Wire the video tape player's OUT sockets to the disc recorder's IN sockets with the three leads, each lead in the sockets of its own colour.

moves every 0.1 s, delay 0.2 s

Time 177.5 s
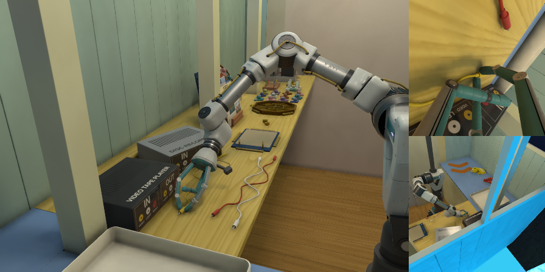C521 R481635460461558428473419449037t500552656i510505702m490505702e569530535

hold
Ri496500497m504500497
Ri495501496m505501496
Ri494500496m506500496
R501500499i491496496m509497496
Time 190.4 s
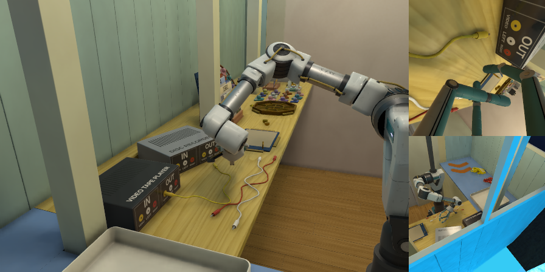C521 R522628529508559580506419559048t500552656i517510700m483510700e563538531

hold
hold
hold
R501490495500498500500
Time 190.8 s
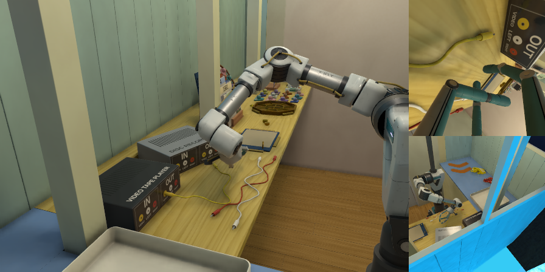C521 R523630529512559580508419558048t500552656i517510700m483510700e562541531

R500482491500494500500e504481493
R494477489500489500500e505471486
R486479490500484500500e506471487
R478486493500481500500e505479491
R472494497500479500500
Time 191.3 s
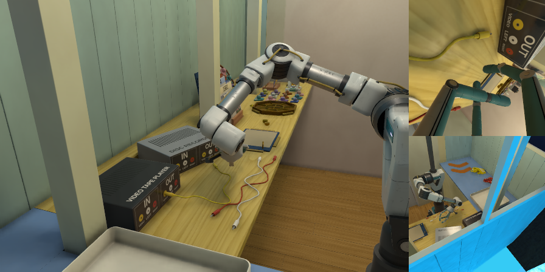C521 R522627527508559580505419559048t500552656i517510700m483510700e563536529

R471502499500478500500
R474508500501478500500e503502508
R482515500501481500500e501509510
R491519499500485500500
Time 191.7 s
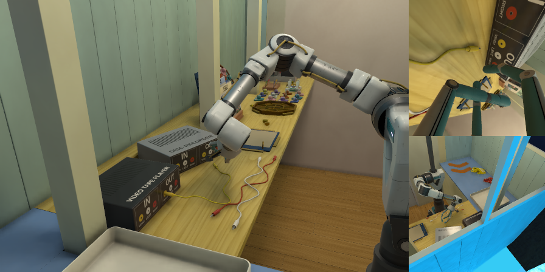C521 R513624526491559580493419559048t500552656i517510700m483510700e564531527

R497517499
R500510498500495501500
hold
hold
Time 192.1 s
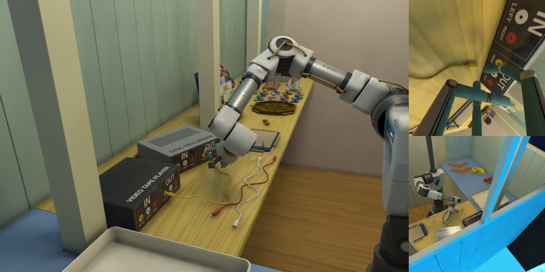C521 R508629526477559577482419556048t500552656i517510700m483510700e565533529

R500499499500500500500
hold
hold
R500504497500501500500
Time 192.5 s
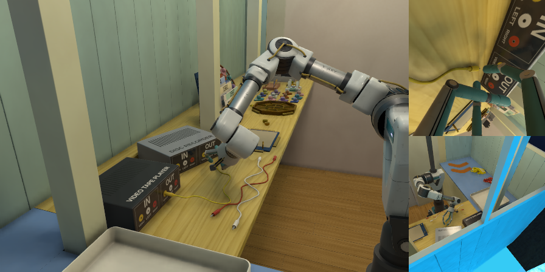C521 R508630526475559577482419556048t500552656i517510700m483510700e564534529

R500509496500502500500
R500512496
R500512497
R501510498500501500500
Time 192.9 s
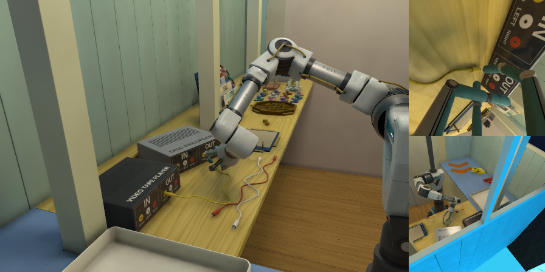C521 R507632526476559577482419556048t500552656i517510700m483510700e564535529

R501507498
hold
hold
R501500499
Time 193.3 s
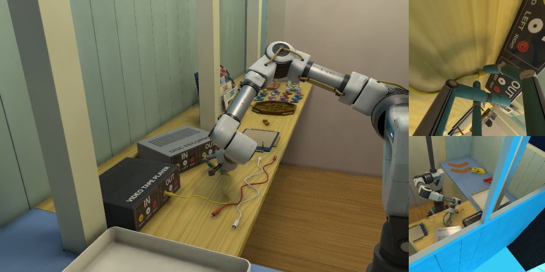C521 R507635525477559577483419557048t500552656i517510700m483510700e562537528

hold
hold
Ri491495500m510495500
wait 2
Ri495497499m504497499
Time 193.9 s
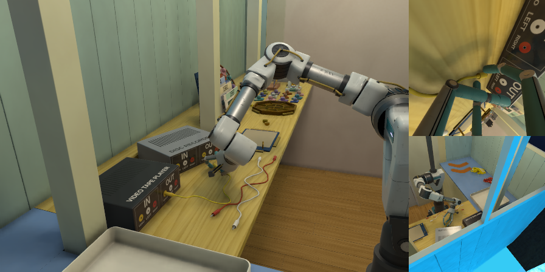C521 R507636525477559577483419557045t500552656i515509700m485509700e562538528

Ri492495498m507495498
Ri489494496m509494497
Ri487493495m512493496
Ri485492494m514492495
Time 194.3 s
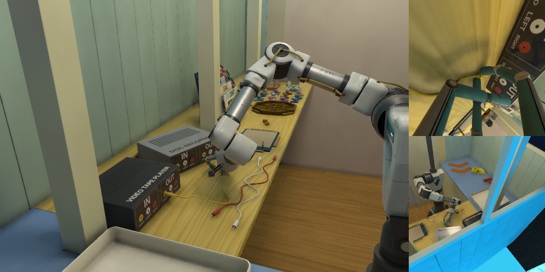C521 R507636525477559577483419557038t500552656i510506701m490506700e562538528

Ri483492493m516492493
Rm517492493
hold
hold
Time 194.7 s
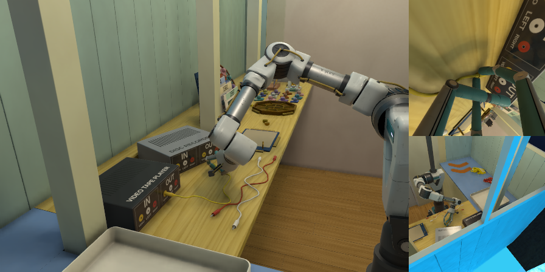C521 R507635525477559578483419556036t500552656i509504700m490504700e562537528

R500495498
R500487498
R500475497500499500500
R498464494500498500500
R491460484501492501500
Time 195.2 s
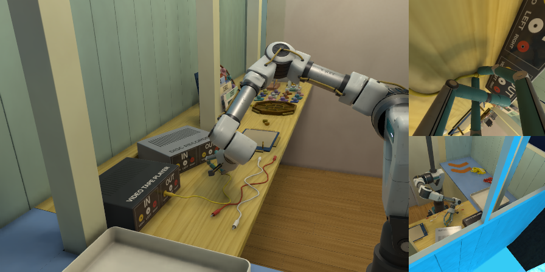C521 R507635525477559577483419557034t500552656i509501699m490501699e562537528

R482463474501485501500
R473473465502479501500
R467483461502476501500
R462495461502475501500
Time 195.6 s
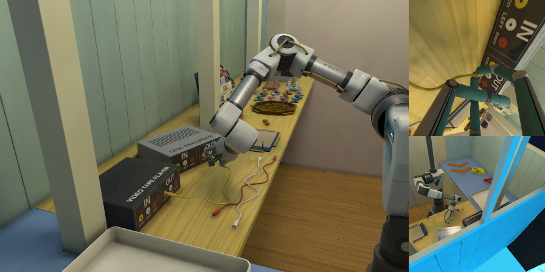C521 R504623521470559575478419555034t500552656i509500699m491500699e566529527

R459504465502475501500
R459512474501479501500
R463517485501483501500
R472518496
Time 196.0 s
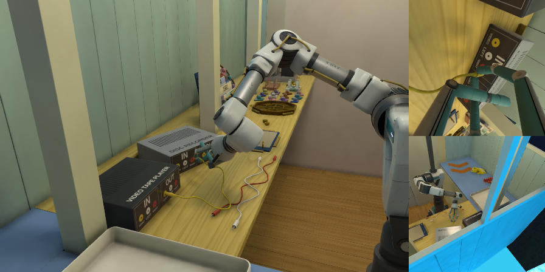C521 R492621510453557567467418547034t500552656i509500699m491500699e564528523

R481516503500494500500
R489510504
hold
hold
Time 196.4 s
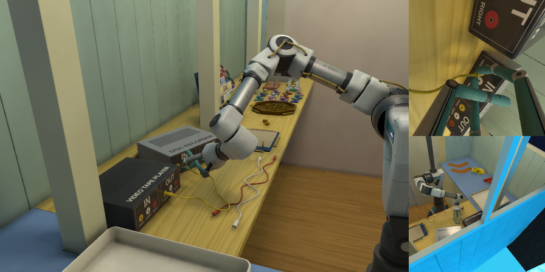C521 R482626506444556560462417541034t500552656i509500699m491500699e562532522

hold
hold
R501498500501500501500
R500497501
R498497502
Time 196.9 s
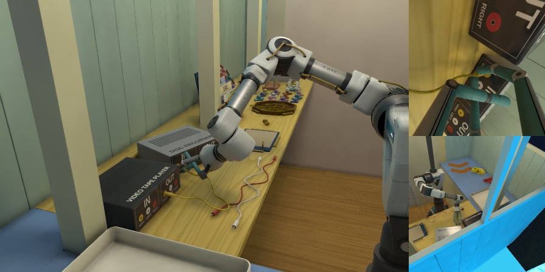C521 R480628507443557560461418541034t500552656i509500699m491500699e562533523

R496497503
R494498505
R493499506
R493499507
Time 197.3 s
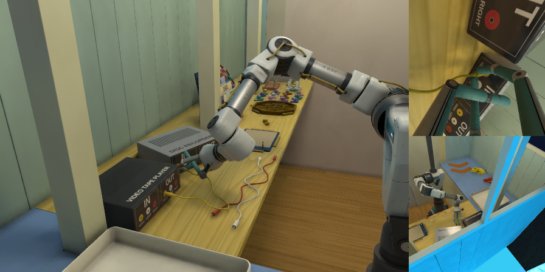C521 R480627508443556560462417540034t500552656i509500699m491500699e562533523

R494498507
R495497506
R495497505
hold
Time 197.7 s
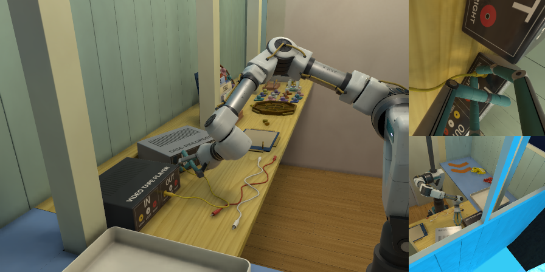C521 R477627510443556560461417540034t500552656i509499699m490499699e562533524

hold
R498499502
hold
hold
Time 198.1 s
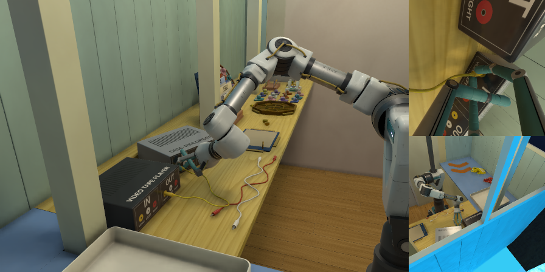C521 R477627511443556560461417540035t500552656i509497698m490497698e562533525

hold
R499499502
R498499503
R496498505
R495498506
R495498507
hold
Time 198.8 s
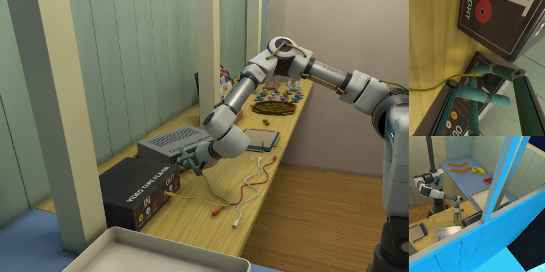C521 R476627511443556560461417540035t500552656i509496698m491497698e562533525

hold
R500500499
R503500496
R504501495
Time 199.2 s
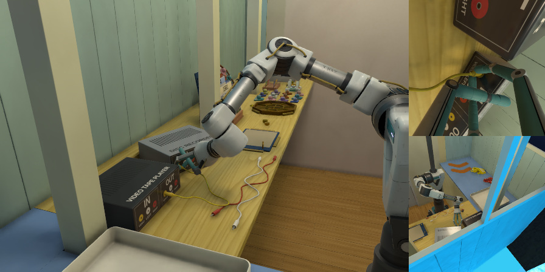C521 R475626513443556560461417540035t500552656i509496698m491496698e563533526

R504501494
hold
hold
hold
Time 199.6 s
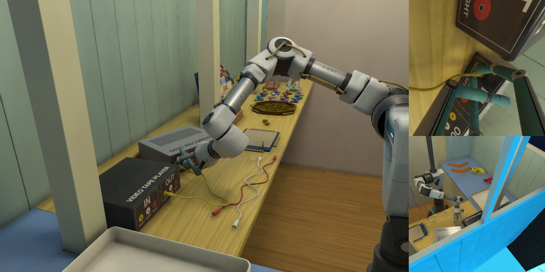C521 R476627512443556560462417540034t500552656i509498699m491498699e562533525

R502499497
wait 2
Ri508505499m492504499
Ri507504498m493504498
Ri507503498m493503498
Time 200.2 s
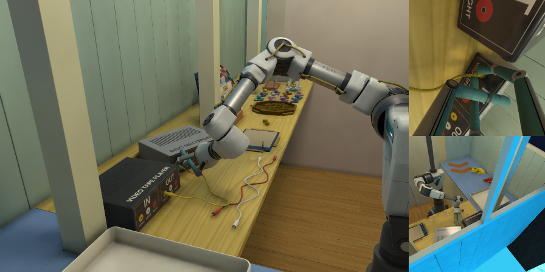C521 R476627512443556560462417540035t500552656i510501699m490501699e562533525

Ri508505500m492506500
Ri503505502m497505502
Ri500504502m500505502
Ri498502501
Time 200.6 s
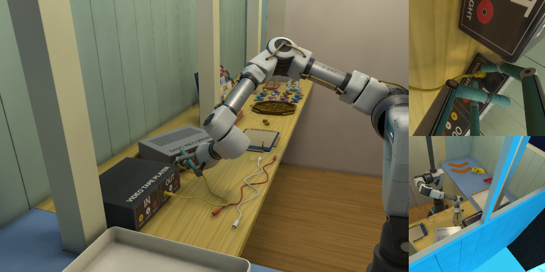C521 R477627511443556560462417540048t500552656i519506698m481506698e562533525

hold
hold
R504489497500496500500
R508481494500492500500
R513476488500486500500
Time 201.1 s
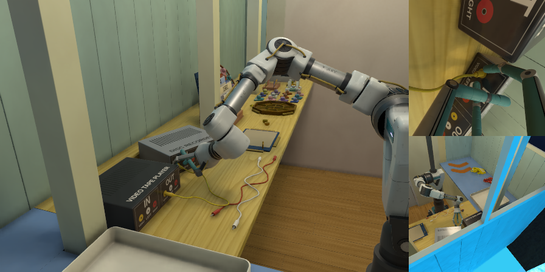C521 R477627511443556560462417540049t500552656i518509699m482509699e562533525

R517480482500482500500
R519487477500478500500e522479518
R520493473500476500500
R521498471500475499500i500501500
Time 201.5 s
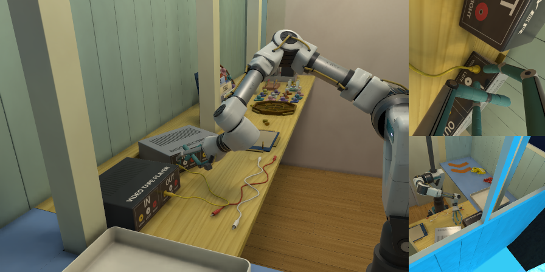C521 R480621507434556551456417534049t500552656i518509699m482509699e567528529

R522500470500475499500
R521502470500474499500
R521502470499474499500
R520502469499474499500
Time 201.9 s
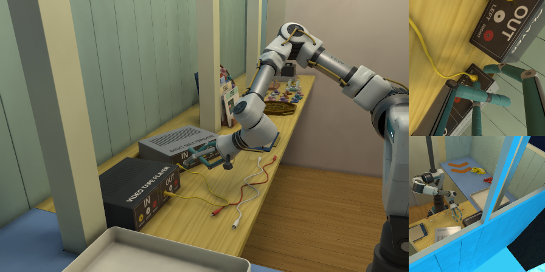C521 R485620498424556532448417522049t500552656i518510699m482509699e573523534

R520501469500474499500
R519501469500474500500
R519501470500474500500e518498518
R518502470500474499500e518500519
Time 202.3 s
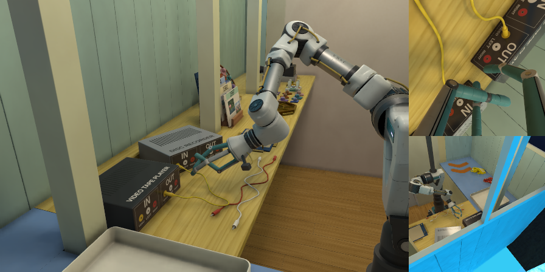C521 R491621487418557510444418507049t500552656i518510699m482509699e579521540

R518502470500474499500e518505523
R517502470500474499500e517513527
R517502470500473499500e517517529
R516502470500474499500e515517526
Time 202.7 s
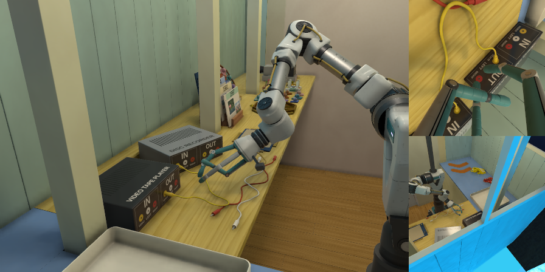C521 R496622477419557487443418491049t500552656i518510699m482509699e584521546

R516502470500473500500e513515521
R515502469500474500500e509511515
R515502470500474500500e506506509
R512505473500475499500e501503503
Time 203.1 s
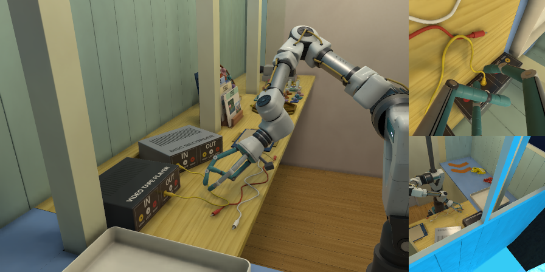C521 R502623466426558465448419475049t500552656i518510699m482509699e588526554

R510509477500476500500e497498496
R506515485500479500500e493499493
R503519492500483500500e491501493
R501515497500489500500e494502497
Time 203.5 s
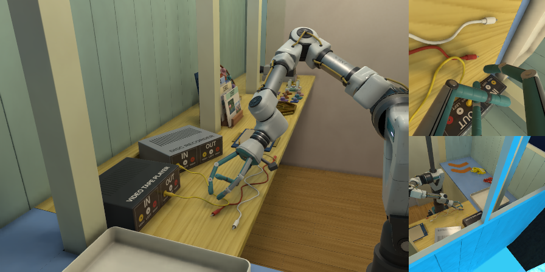C521 R506625457438558447456419462049t500552656i518510699m482509699e589527555

Re496502498
hold
hold
hold
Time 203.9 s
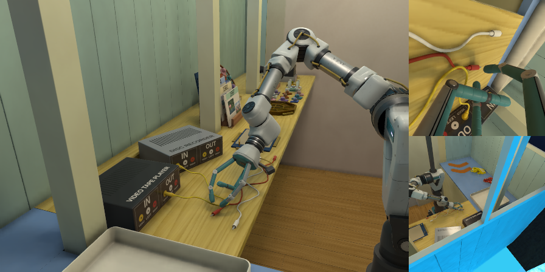C521 R507630456445558440461419457049t500552656i518510699m482509699e586527553

hold
R499505498500497499500
R498511497501495499500
R498515498
R499515498
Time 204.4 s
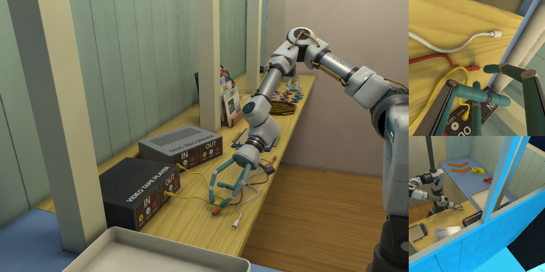C521 R507630456446558440461419457049t500552656i518510699m482509699e586527553

R501512499500499500500
R501508499
hold
hold
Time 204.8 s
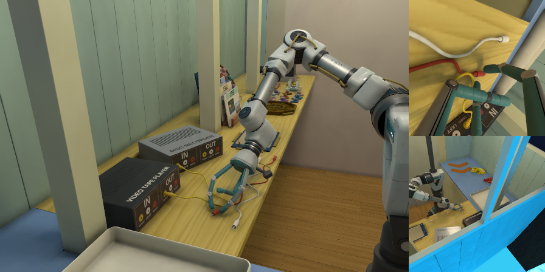C521 R507635455449559438462419455049t500552656i518510699m482509699e583530552

hold
hold
Ri491495500m509495500
hold
Ri492495500m509496500
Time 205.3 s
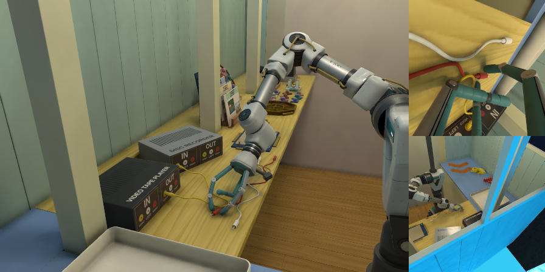C521 R507636455449559438462419455049t500552656i518510699m482509699e583531553

Ri495497500m508495499
Ri493495499m511494498
Ri490493498m511493497
Ri488493497m513491496
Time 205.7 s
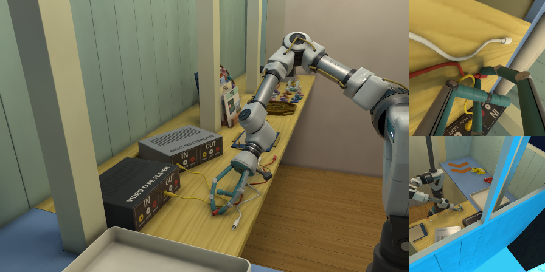C521 R507636456448559438462419455038t500552656i511506700m489507700e583531553

Ri486493495m514491494
Ri484493494m515491494
Rm514492494
Ri484494494m514493494
